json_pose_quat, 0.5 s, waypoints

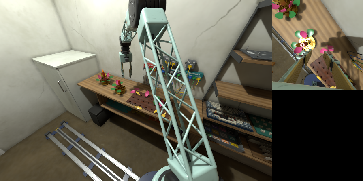R 939 -27 219, 1 1 -100, -9 -100 -1, 58. Base. Head -20 37. Camera 62 180 682, 75 -27 -60, -34 -94 0
{"arm": {"position": [0.939, -0.027, 0.219], "rotation": [0.003, -0.999, 0.043, -0.003], "gripper": 0.058}, "base": [0.000, 0.000, 0.000], "head": [-0.344, 0.641]}

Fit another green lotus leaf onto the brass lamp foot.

{"arm": {"position": [0.801, -0.173, 0.166], "rotation": [0.007, -0.962, 0.272, 0.015]}}
